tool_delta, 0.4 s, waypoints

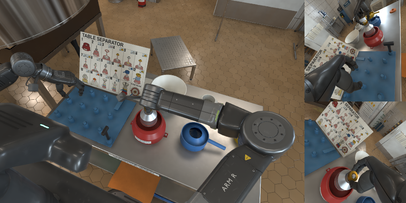R -12 620 446, -1 100 -1, 1 1 100, 26, tips 14 26 124, 24 68 125, 6 67 124, -10 42 56, -22 42 51. L -349 615 511, 0 100 1, -92 0 -38, 42, tips 15 -18 125, 23 -75 126, 6 -75 125, -10 -40 66, -22 -39 59. Base. Camera 810, 1 79 61, 100 -1 0

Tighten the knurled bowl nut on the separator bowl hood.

R500502500500499603485t504511498i499493498m500497499r500500500l500500500 L500500501t500500499i500500500m500500500r500500500l501500499 B500500500
